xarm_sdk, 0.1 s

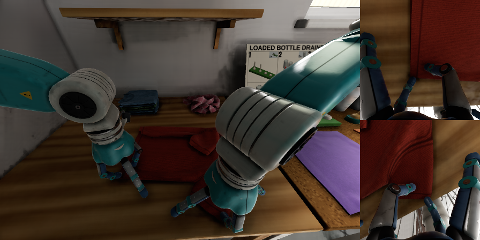R 240 -119 781, -1 1 -100, -100 0 1, 28, tips 0 -21 123, 96 0 108, 0 21 123, -96 0 108. L 364 89 780, 1 0 -100, 56 -83 1, 28, tips 0 21 123, 96 0 108, 0 -21 123, -92 0 112. Base. Head -11 37. Camera 162 -17 1077, 78 -16 -61, -20 -98 0
right.set_servo_cartesian([239.7, -119.2, 780.8, 179.3, 0.3, -90.1])
right.set_gripper_position(192)
right.move_thumb(0.0, -21.1, 122.9)
right.move_index(96.3, 0.0, 108.3)
right.move_middle(0.0, 20.8, 122.7)
right.move_ring(-96.4, 0.0, 108.2)
left.set_servo_cartesian([364.0, 89.2, 780.1, 179.6, -0.2, 34.3])
left.set_gripper_position(192)
left.move_thumb(0.0, 21.1, 123.1)
left.move_index(96.2, 0.0, 108.3)
left.move_middle(0.0, -20.8, 123.0)
left.move_ring(-92.3, 0.0, 112.0)
base.move(0.0, 0.0, 0.0)
head.move(-11.4, 37.2)

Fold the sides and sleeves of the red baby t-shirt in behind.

right.set_servo_cartesian([239.2, -119.0, 775.9, 179.3, 0.3, -90.1])
right.set_gripper_position(193)
right.move_thumb(0.0, -20.5, 122.9)
right.move_index(96.4, 0.0, 108.2)
right.move_middle(0.0, 20.4, 122.7)
right.move_ring(-95.7, 0.0, 108.9)
left.set_servo_cartesian([364.3, 89.1, 774.7, 179.6, -0.2, 34.3])
left.set_gripper_position(193)
left.move_thumb(0.0, 20.5, 123.1)
left.move_index(96.2, 0.0, 108.2)
left.move_middle(0.0, -20.9, 123.0)
left.move_ring(-96.1, 0.0, 108.1)
